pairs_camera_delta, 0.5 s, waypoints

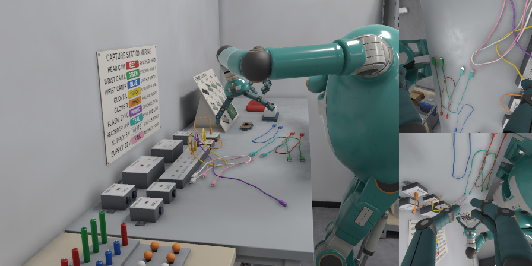R 270 -190 1892, -6 82 -56, 91 -19 -38, 19, tips 0 -19 146, 12 17 146, -12 17 147. L 165 -52 1511, 30 94 16, -92 24 31, 126, tips 0 101 126, 12 -102 129, -12 -102 128. Base. Camera 1275, -3 -97 -24

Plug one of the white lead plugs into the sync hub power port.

R: position x=+0 y=+0 z=-1 rotation rx=+0.1 ry=+0.0 rz=+0.0 grip=+1 thumb thumb_x=+0 thumb_y=+0 thumb_z=+0 index index_x=+0 index_y=+1 index_z=+0 middle middle_x=+0 middle_y=+0 middle_z=+0 | L: position x=+0 y=+1 z=-1 rotation rx=+0.1 ry=+0.0 rz=+0.0 thumb thumb_x=+0 thumb_y=+2 thumb_z=-1 index index_x=+0 index_y=+0 index_z=+0 middle middle_x=+0 middle_y=+0 middle_z=+0 | base forward=-3 left=+60 turn_left=-0.1
